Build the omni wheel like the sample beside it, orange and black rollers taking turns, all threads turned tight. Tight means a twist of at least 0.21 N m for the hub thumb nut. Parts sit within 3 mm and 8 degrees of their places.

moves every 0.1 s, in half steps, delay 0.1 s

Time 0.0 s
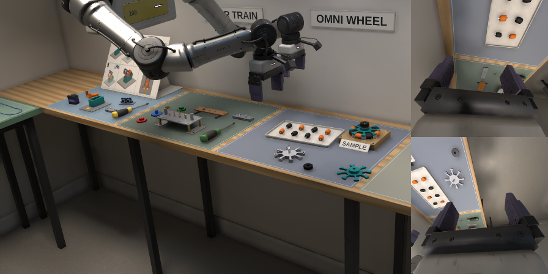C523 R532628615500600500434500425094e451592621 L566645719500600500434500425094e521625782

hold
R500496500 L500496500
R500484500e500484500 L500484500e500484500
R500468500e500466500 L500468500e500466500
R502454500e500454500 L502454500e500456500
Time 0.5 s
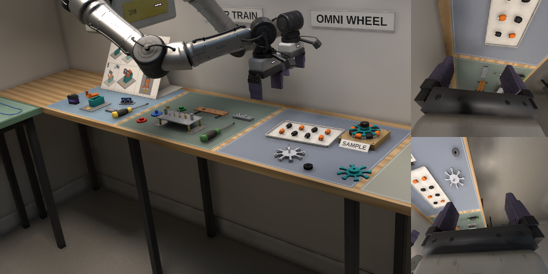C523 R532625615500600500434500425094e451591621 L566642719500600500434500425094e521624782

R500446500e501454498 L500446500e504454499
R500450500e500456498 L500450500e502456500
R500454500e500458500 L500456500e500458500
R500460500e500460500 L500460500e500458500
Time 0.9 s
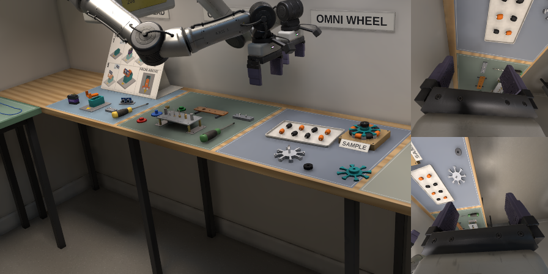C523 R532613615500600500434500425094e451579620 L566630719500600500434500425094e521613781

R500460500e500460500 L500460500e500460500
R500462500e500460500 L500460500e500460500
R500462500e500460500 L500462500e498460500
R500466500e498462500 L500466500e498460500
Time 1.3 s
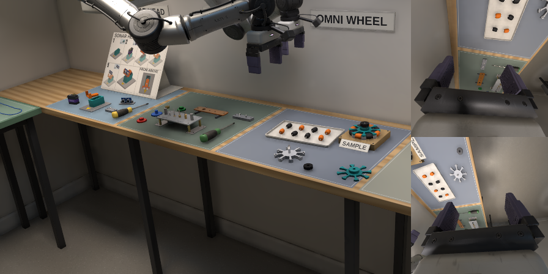C523 R532606615500600500434500425094e451572620 L566623719500600500434500425094e522606781

R500474500e499466502 L500474500e496462501
hold
hold
hold
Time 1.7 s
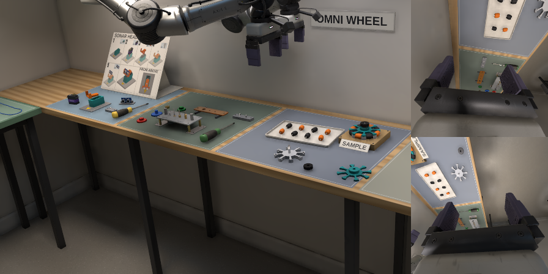C523 R532602615500600500434500425094e451566621 L566619719500600500434500425094e521599782

R500496500
hold
hold
B502500496
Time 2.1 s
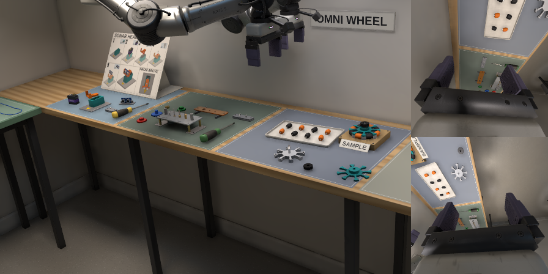C523 R532601615500600500434500425094e451566621 L566619719500600500434500425094e521599782

B504500490
B508500483
B512500476
B515501469
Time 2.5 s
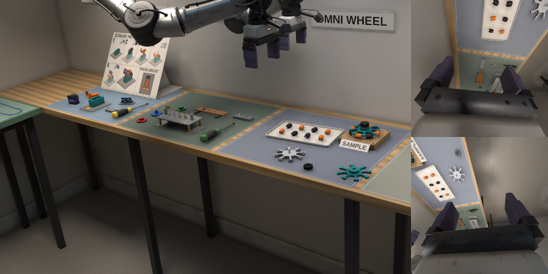C523 R529602609500600500431500428094e450566619 L567619713500600500431500427094e524599778

B518501462
B522501455
B526503450
B530505444
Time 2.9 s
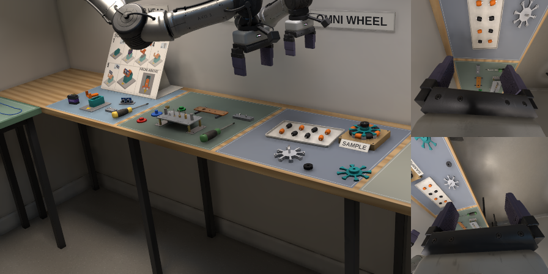C523 R521601592500600500423500436094e443566612 L571619690500600500423500436094e534599762

B533506439
B536508433
B539510429
B541513426
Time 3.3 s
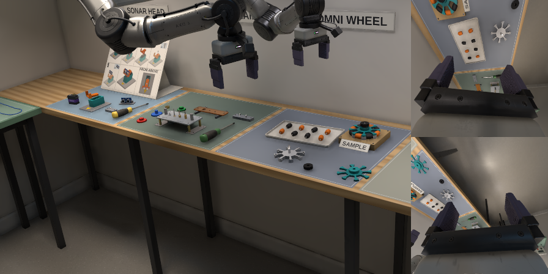C523 R504601565500600500411500454094e431566600 L574619650500600500411500454094e554599725

B543517422
B544521420
L500498500 B545524417
B545527415
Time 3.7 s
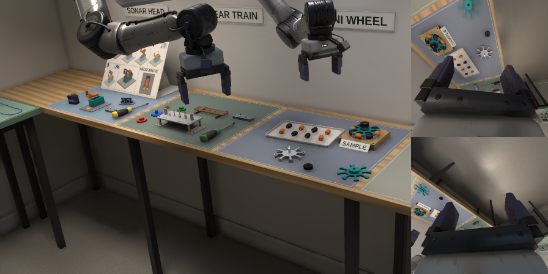C523 R486601544500600500404500473094e423566594 L572619613500600500404500473094e566599695

B544531414
B542534414
B540536414
B537538415
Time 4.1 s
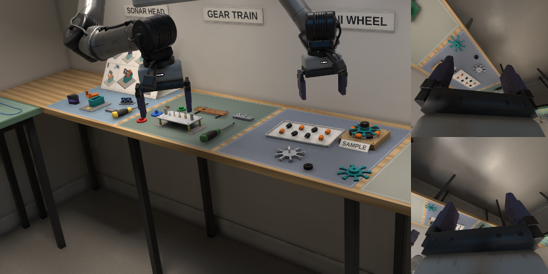C523 R460601525500600500400500502094e412566590 L562618567500600500400500502094e580599642

B533539417
B529539419
B526539421
B522538425
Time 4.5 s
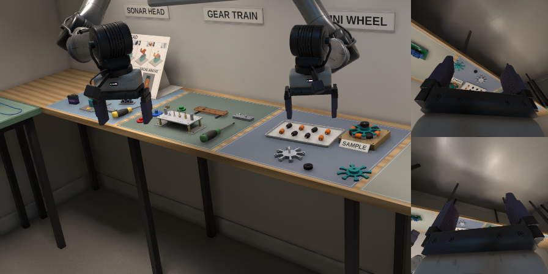C523 R439601520500600500403500526094e408566595 L547618536500600500403500526094e583599604

B518537428
B514535432
B512532437
B509529442
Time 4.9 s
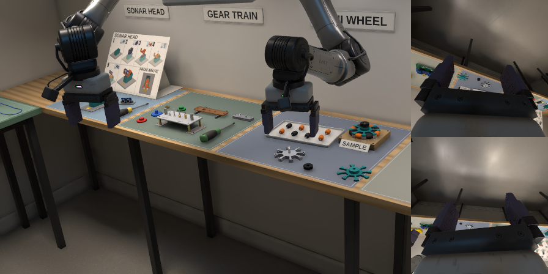C523 R422601523500600500411500545094e407566603 L532618517500600500411500545094e581599576

B506526449
B505522454
B504519460
B502516467
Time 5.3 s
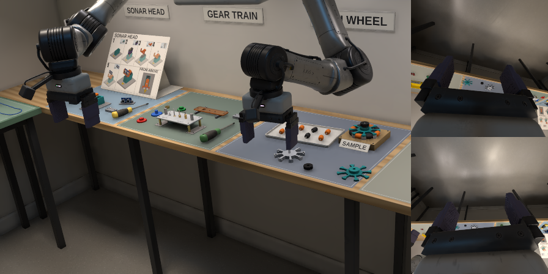C523 R413601528500600500417500556094e408566608 L521618508500600500417500556094e577599563

B501512474
B501509481
B501505488
hold
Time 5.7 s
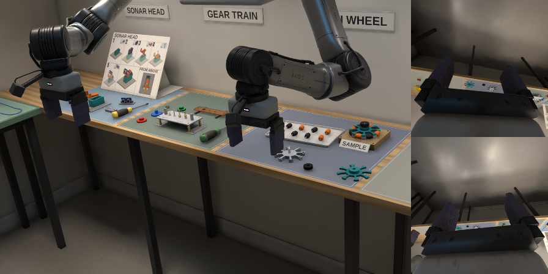C523 R408601533500600500421500562094e409566613 L514618505500600500421500562094e574599554

hold
hold
hold
hold
L504504509500508500460e519492495
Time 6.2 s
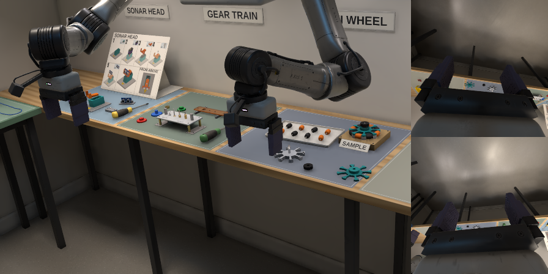C523 R407601533500600500422500562094e409566614 L514618505500600500421500562094e573599554

L510508522500518500460e543482491
L519512543500528500460e566474493
L524518560500534500500e580468496
L529524571500536500460e586460496
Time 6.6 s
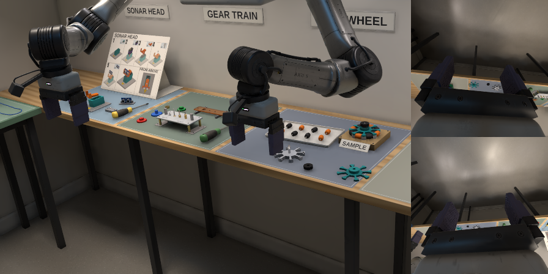C523 R407601533500600500422500562094e409566614 L516620511500600500432500573086e586594552

L532524574500536500460e583454495
L532524576502538501462e572464506
L532524576502538501500
L530526577502538500500
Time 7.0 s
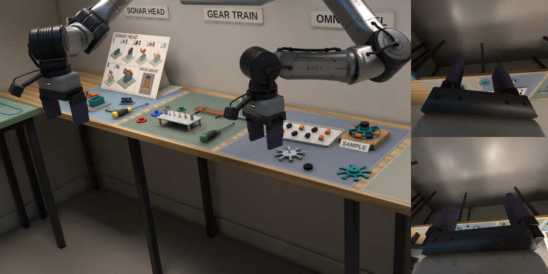C523 R407601533500600500422500562094e409566614 L523626527500600500454500589050e601587554

L532524576500538500500
L532524576500536500500
L532526576500536500500
L530526575500536500500
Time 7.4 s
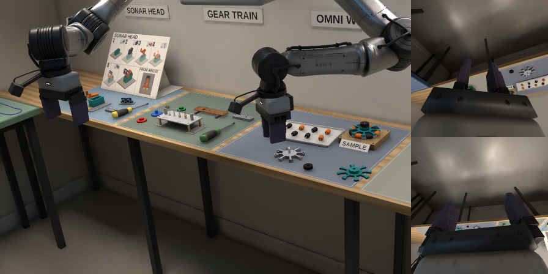C523 R407601533500600500422500562094e409566614 L529630542500600500477500597034e609584557

L532526574502536500500
L532524576502538500500e533490533
L532524574500538500500e530492536
L530526577500536500500
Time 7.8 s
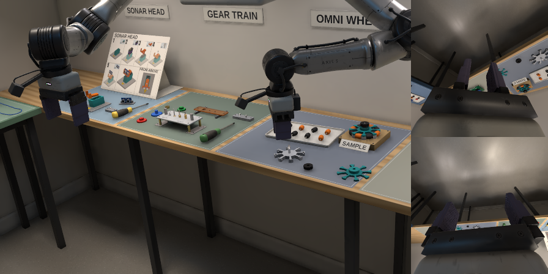C523 R407601533500600500422500562094e409566614 L536636560500600500508500600034e618580564

L532526574500536500500
L532526574500536500500
L532526574500536500500
L532526574500538500500
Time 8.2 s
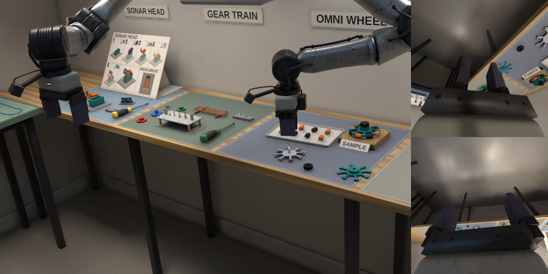C523 R407601533500600500422500562094e409566614 L542641574500600500531500595034e622578568

L532526576502538500500
L532526576502536500500
L530526575500536500500
L530526575500536500500
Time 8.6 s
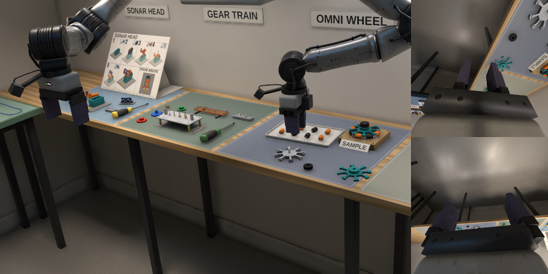C523 R407601533500600500422500562094e409566614 L550647592500600500558500581034e626577574

L532526574500536500500
L532526574500536500500
L532528574500536500500
L530528575500538500500
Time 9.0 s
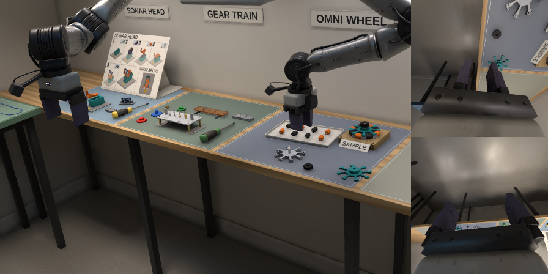C523 R407601533500600500422500562094e409566614 L556653608500600500578500562034e627578580

L532528574500538500500
L532528576502536500500
L532528574502536500500
L532528574500536500500
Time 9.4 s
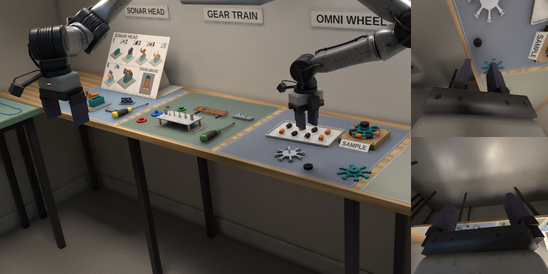C523 R407601533500600500422500562094e409566614 L563659624500600500592500539034e627580587

L532528574500536500500
L530530575500536500500
L529532573500538500500
L531532573500538500500
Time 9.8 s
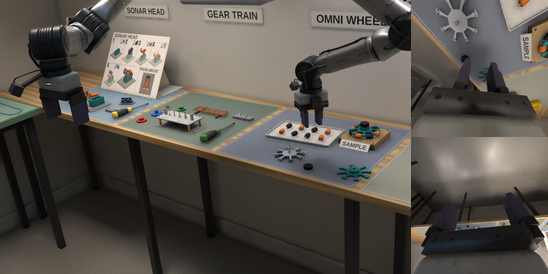C523 R407601533500600500422500562094e409566614 L569665638500600500599500516034e626583593

L531530573500536500500
L531532573500536500500
L529534571502536500500
L528534567502536500500
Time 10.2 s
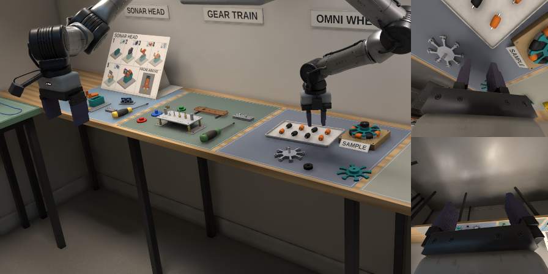C523 R407601533500600500422500562094e409566614 L576673656500600500599500485034e623588603

L524532560500532500500
L520524546500524500500
L513516528500514500500
L507508511
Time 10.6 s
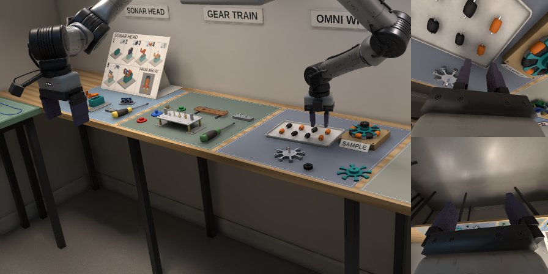C523 R407601533500600500422500562094e409566614 L581679667500600500594500465034e619591609

hold
hold
L498500500
hold
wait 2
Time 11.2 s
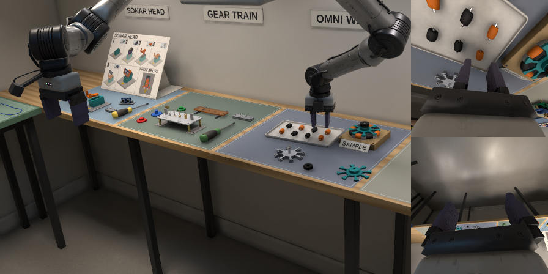C523 R407601533500600500422500562094e409566614 L581680668500600500593500464034e619591609

L500512500500502498500
L500526500
L498542500
L500552500
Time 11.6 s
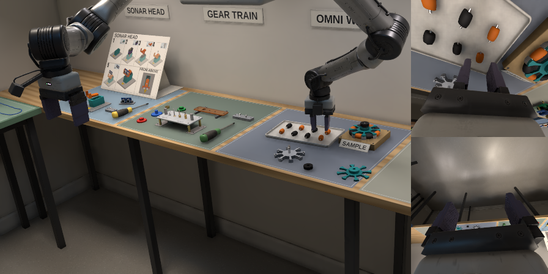C523 R407601533500600500422500562094e409566614 L581685668500600500593500463034e617593611

L500544500
L500528500
L502512500
hold
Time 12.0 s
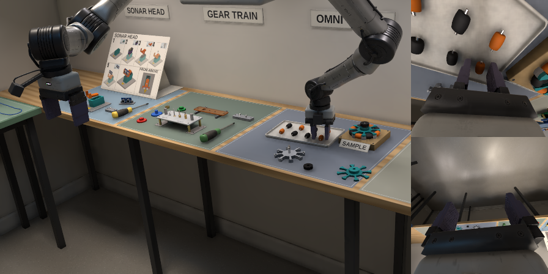C523 R407601533500600500422500562094e409566614 L581691668500600500593500463034e614596612

L500500500
L500500500500500500478
hold
hold
L500500502
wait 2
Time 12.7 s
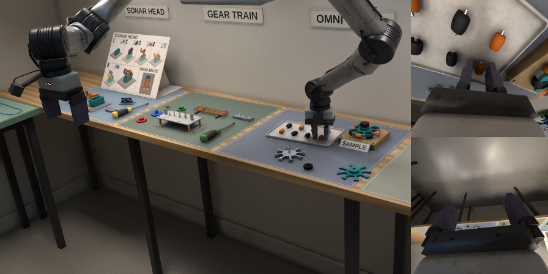C523 R407601533500600500422500562094e409566614 L581692668500600500593500463019e613596612

hold
hold
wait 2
L500490500
L500478498502496500500
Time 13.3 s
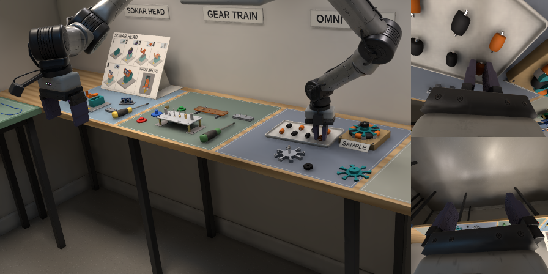C523 R407601533500600500422500562094e409566614 L581691668500600500593500463017e614595612

L499468496504488499500
L494464493503478497500
L487466489505470497500
L479470483507466496500
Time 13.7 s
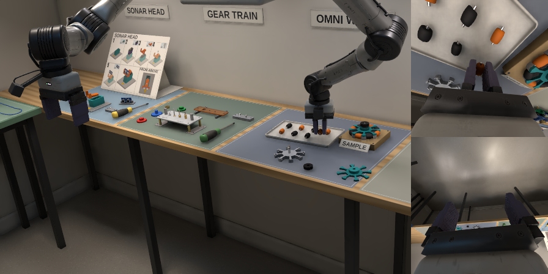C523 R407601533500600500422500562094e409566614 L580684667502600502596499474017e617593611

L475478475507466494500
L471484475507464494500
L468488473507464494500
L470490473506464492500
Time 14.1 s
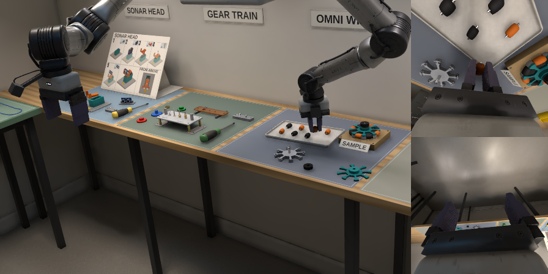C523 R407601533500600500422500562094e409566614 L575680663504600509600496500017e620591608

L470494473506466492500
L468496473506466492500
L470498471506466490500
L470498471506464490500
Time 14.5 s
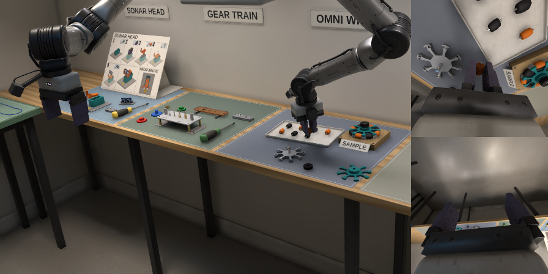C523 R407601533500600500422500562094e409566614 L567679656508598516595488528017e619591606

L468498473504464491500
L469498475504466491500
L470500473505466488500
L470500471505466488500
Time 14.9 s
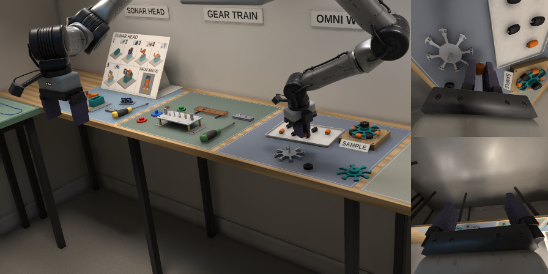C523 R407601533500600500422500562094e409566614 L562678651510597520586481548017e618592606

L470500471503466489500
L470500473503466487500
L470500473503466487500
L468500471503466487500
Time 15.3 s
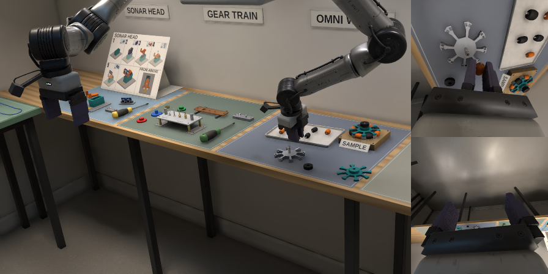C523 R407601533500600500422500562094e409566614 L555678645513596526568472567017e616594606

L470500471502466485500
L468500473502468485500
L468504473503474489500
L473508474502480491500
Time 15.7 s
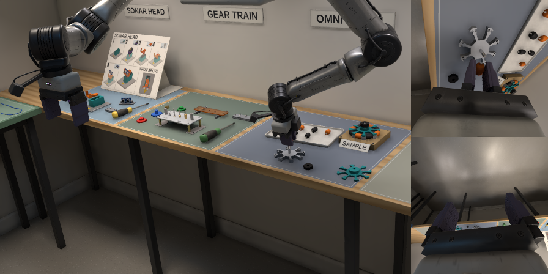C523 R407601533500600500422500562094e409566614 L548678638516593533545464582017e611598608

L480514480
L492518492
L498514499500500500500
hold
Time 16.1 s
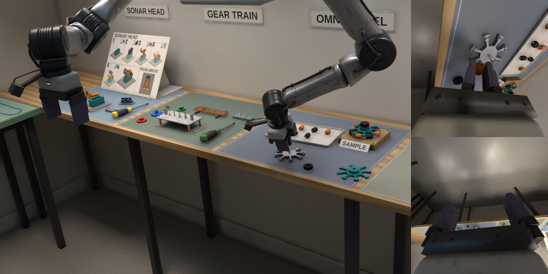C523 R407601533500600500422500562094e409566614 L545682635517593533541463583017e608600608

hold
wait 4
L500508498
L500518498
L500530498
